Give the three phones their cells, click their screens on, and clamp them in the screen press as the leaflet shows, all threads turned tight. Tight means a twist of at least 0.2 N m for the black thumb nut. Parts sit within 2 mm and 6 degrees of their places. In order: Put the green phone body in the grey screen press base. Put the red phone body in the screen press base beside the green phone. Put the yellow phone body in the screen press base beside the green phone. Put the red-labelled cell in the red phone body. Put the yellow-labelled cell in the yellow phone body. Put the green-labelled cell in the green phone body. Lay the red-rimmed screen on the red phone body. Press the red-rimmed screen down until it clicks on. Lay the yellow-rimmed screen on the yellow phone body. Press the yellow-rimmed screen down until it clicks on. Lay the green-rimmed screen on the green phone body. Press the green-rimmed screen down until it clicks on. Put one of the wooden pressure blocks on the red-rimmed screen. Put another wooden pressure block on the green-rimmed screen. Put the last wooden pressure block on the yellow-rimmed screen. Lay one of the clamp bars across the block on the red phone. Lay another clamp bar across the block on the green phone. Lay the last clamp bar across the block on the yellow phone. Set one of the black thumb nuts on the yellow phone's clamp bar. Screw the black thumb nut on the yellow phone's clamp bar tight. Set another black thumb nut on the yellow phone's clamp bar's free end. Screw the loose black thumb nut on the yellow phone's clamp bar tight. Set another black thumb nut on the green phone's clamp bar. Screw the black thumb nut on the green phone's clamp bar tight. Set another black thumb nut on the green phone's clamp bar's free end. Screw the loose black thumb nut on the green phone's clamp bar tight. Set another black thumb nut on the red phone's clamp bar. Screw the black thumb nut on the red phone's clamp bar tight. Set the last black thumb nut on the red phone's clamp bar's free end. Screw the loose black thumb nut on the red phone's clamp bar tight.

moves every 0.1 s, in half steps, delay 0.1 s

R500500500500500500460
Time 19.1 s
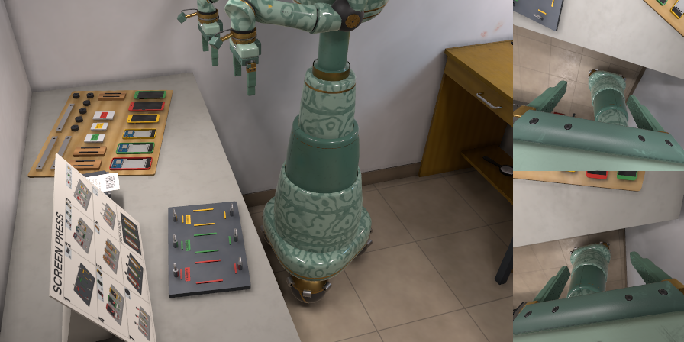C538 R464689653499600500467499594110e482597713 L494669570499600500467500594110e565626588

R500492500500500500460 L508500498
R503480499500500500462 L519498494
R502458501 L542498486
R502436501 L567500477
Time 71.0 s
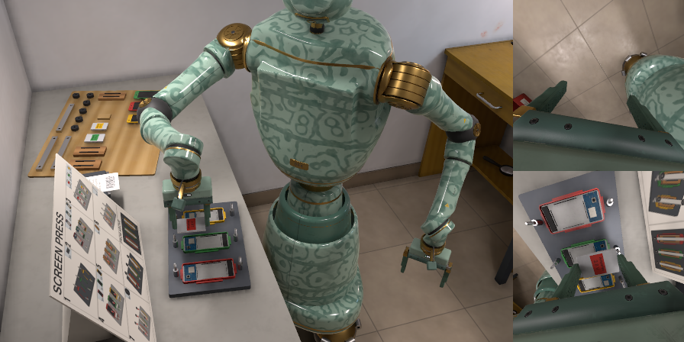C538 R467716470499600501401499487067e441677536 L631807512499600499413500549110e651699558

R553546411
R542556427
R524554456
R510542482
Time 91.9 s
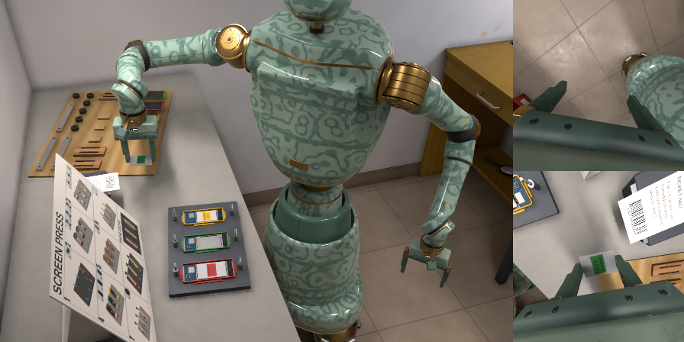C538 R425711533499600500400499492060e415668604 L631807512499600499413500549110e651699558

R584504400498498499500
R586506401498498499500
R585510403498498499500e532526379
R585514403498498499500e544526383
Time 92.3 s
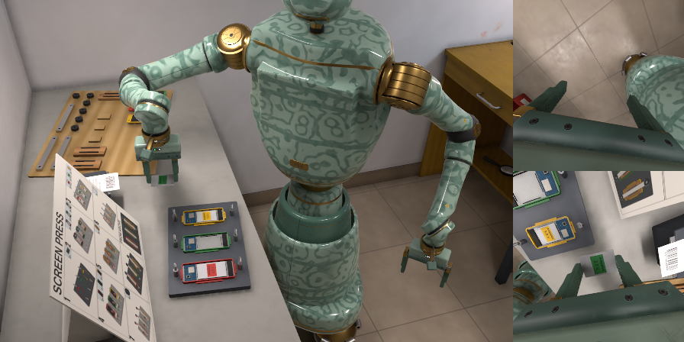C538 R443711512499600499401499490060e417675577 L631807512499600499413500549110e651699558

R585520403498498499500e554524388
R582526404498498499500e564526396
R579536406498498499500e573532408
R568552421e575542429
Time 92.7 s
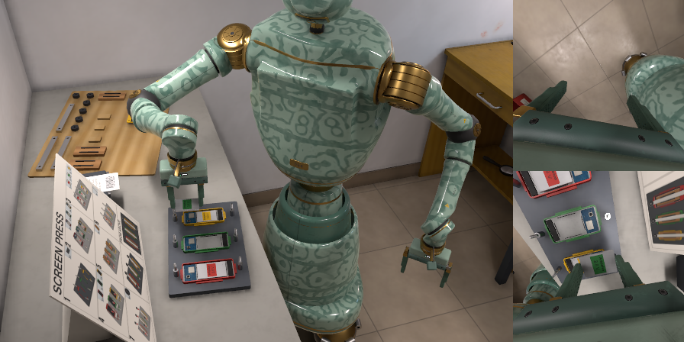C538 R463716489499600500401498488060e432681548 L631807512499600499413500549110e651699558

R554562438e569548453
R530556466498500499500e547544480
R509542487
R500524500
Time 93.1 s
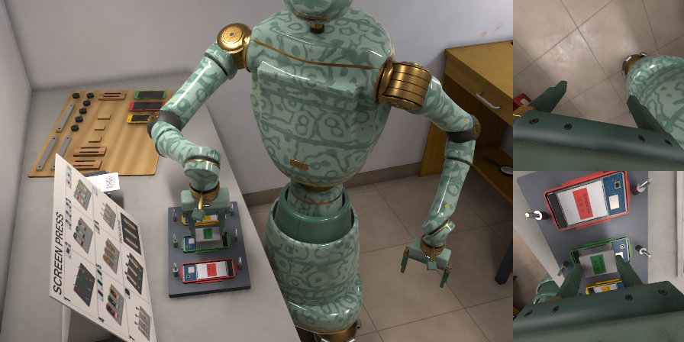C538 R473726478498600500401498487060e442687541 L631807512499600499413499549110e651699558

R499510502
hold
hold
hold
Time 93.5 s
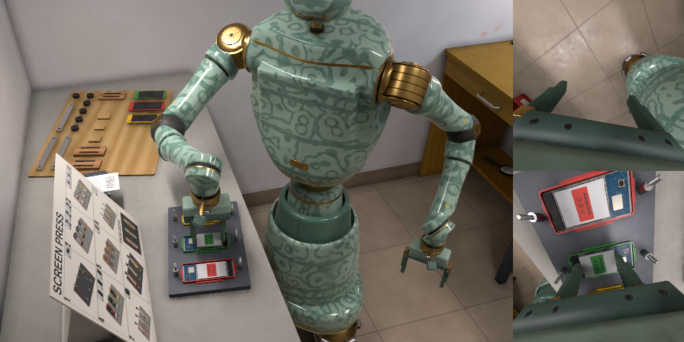C538 R473730477499600499401499487060e443690542 L631807512499600499413499549110e651699558

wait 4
R499502502500498500500
R501506503499498497500
R502506501
R500506500
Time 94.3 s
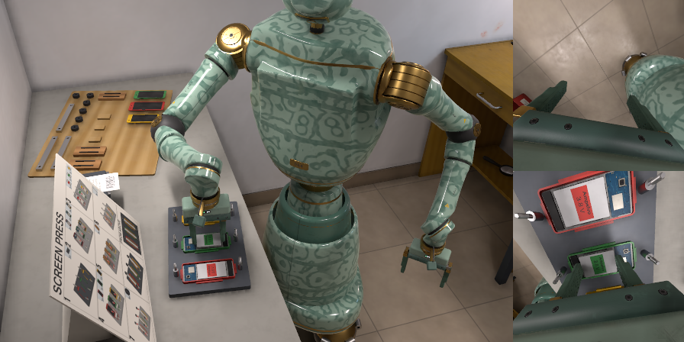C538 R473730478499600499401499486060e443691543 L631807512499600499413499549110e651699558

hold
hold
hold
R500500500500500500507
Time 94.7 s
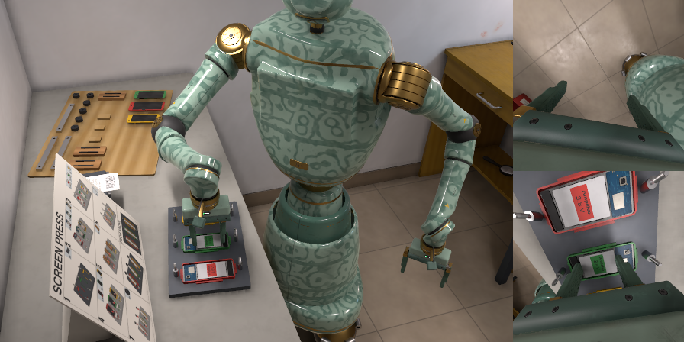C538 R473731478500600499401500486059e443691543 L631807512499600499413499549110e651699558

hold
hold
hold
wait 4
R499484502
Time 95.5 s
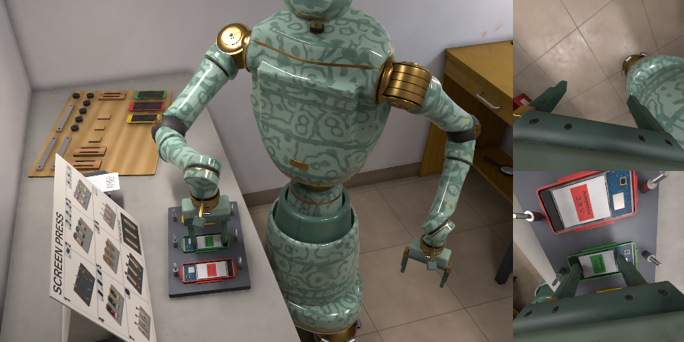C538 R473731478500600499401500486066e443691543 L631807512499600499413499549110e651699558

R496468507500502500500
R483448527500508500500
R466436550500514500500
R446442578500520500500
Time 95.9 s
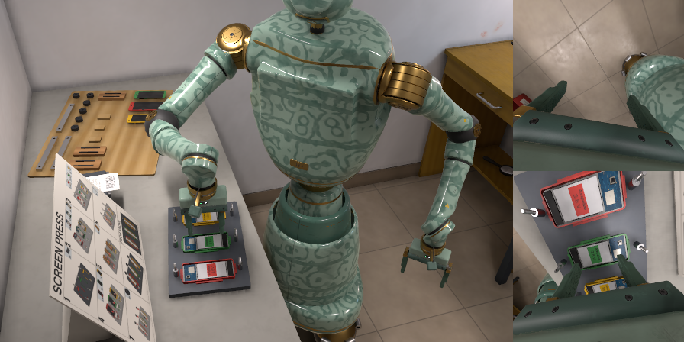C538 R469721483499600498400499492066e436684546 L631807512499600499413499549110e651699558

R433456598503524499500e424464586
R425472607503528499500e430472603
R425482609503530499500e440474615
R425492612503532499500e450474625
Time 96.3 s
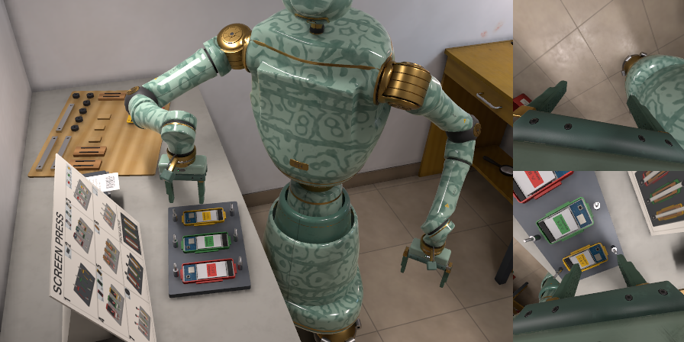C538 R454715504499600498401500511066e421677566 L631807512499600499413499549110e651699558

R425496612503534499500e462472632
R427498613503536499500e474466639
R429498614503538499500e487456641
R431500617502540501500
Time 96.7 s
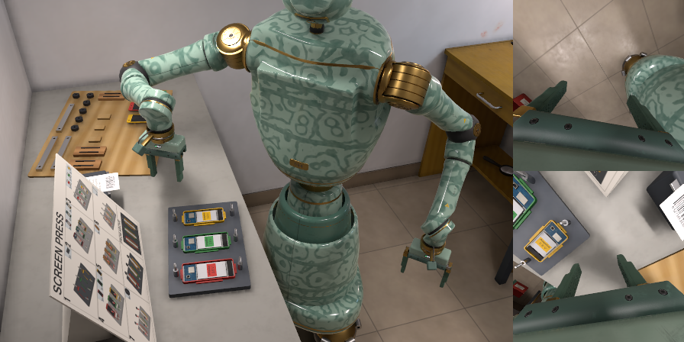C538 R439714527500600499407500536066e415670595 L631807512499600499413499549110e651699558

R436500618502540501500
R442500619503540499500
R447498622503540499500
R452498622502540501500
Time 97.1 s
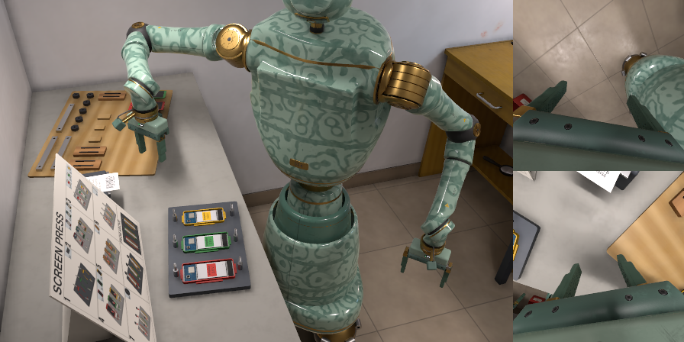C538 R427714549500600500419500559066e417656618 L631807512499600499413499549110e651699558

R455498624500540500500e571376587
R460498624500540500500e579400577
R463498626500540500500e581422565
R467498628500540500500e581436556
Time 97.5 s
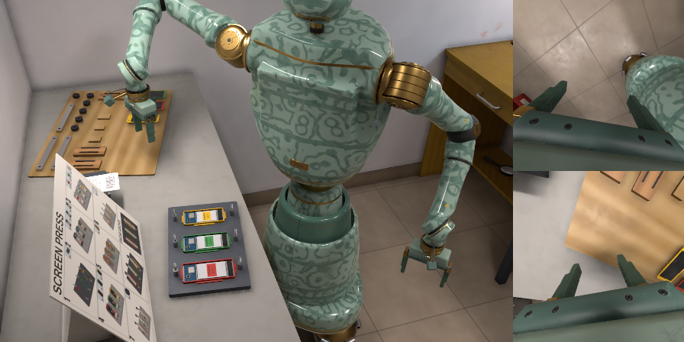C538 R418714576499600500440500580066e431630638 L631807512499600499413499549110e651699558

R471498628501538498500e579452548
R478498629503536499500e576466541
R479500630502536501500e571476537
R479504630502534501500e562486532
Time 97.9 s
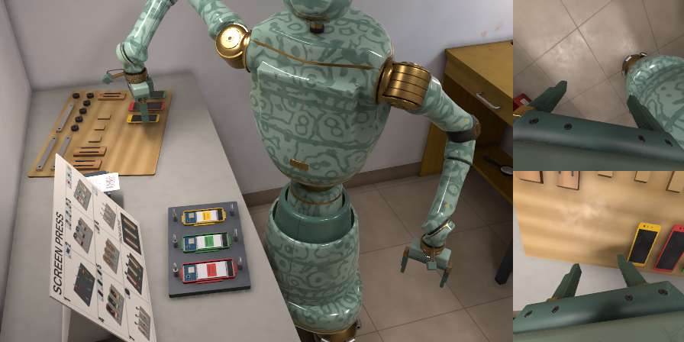C538 R412714603500600500464500593066e448619649 L631807512499600499413499549110e651699558

R479508630500530500500e551498528
R480518628501528498500e538510526
R482526625503526499500e527520522
R484542605502522501500e511532517
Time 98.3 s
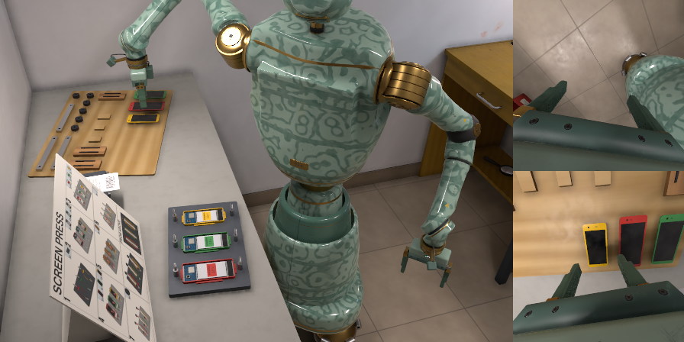C538 R407718634500600500488500599066e461620657 L631807512499600499413499549110e651699558

R486554584502518501500e497538514
R491552550502512501500
R497540519
R499522502
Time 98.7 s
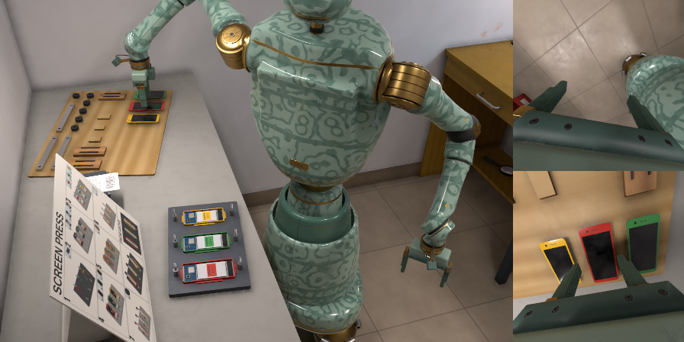C538 R405728646500600500497500600066e460627659 L631807512499600499413500549110e651699558

hold
hold
hold
hold
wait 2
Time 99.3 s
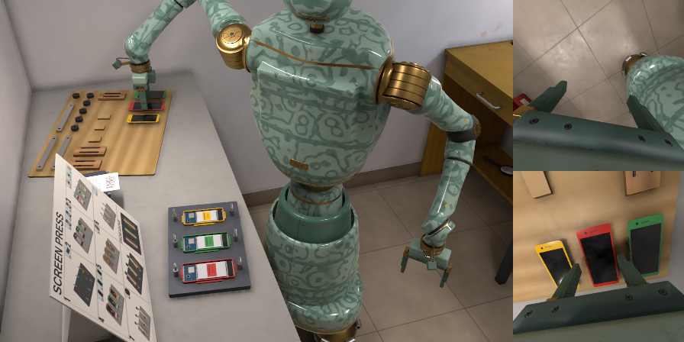C538 R405729646500600500497500600066e459627659 L631807512499600499413500549110e651699558

R498506504
R499512506500502500500
R500516504
R501514503
R500508500
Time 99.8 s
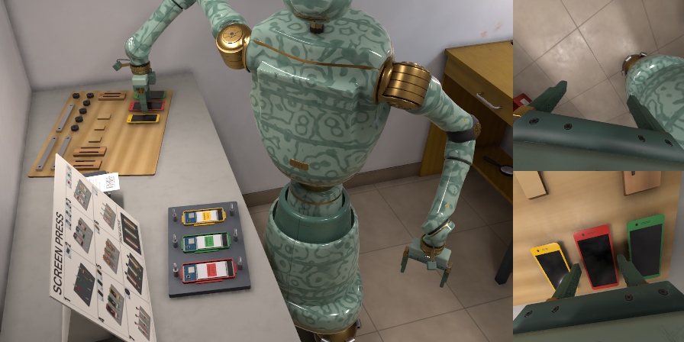C538 R405732647500600500498500600066e458629659 L631807512499600499413500549110e651699558

hold
hold
R502500501500500500489
hold
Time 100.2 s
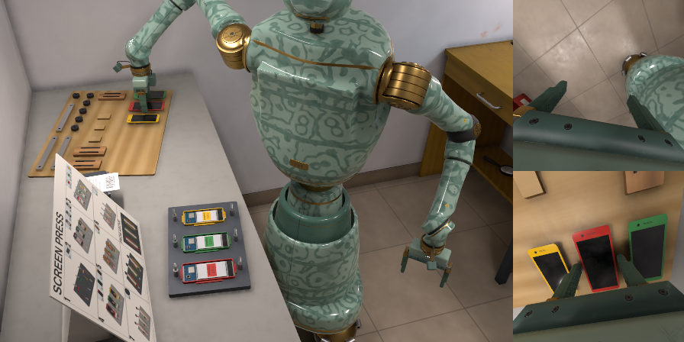C538 R405733647500600500498500600066e458629659 L631807512499600499413500549110e651699558

hold
R500498500500500500497
hold
R500494500
R500488500
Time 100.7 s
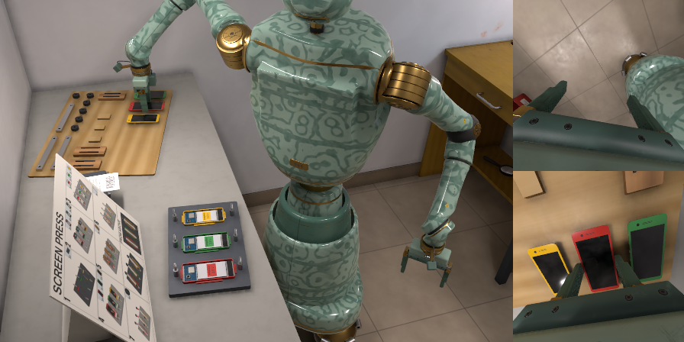C538 R405732647500600500498500600057e458629659 L631807512499600499413500549110e651699558

R500482500
R500482500
R500488500
hold
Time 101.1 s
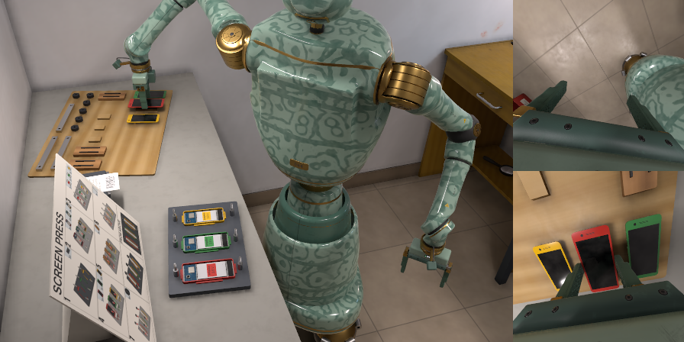C538 R405729647500600500498500600057e459627659 L631807512499600499413500549110e651699558

hold
hold
R501486498
R502468492
R503446470e516470495
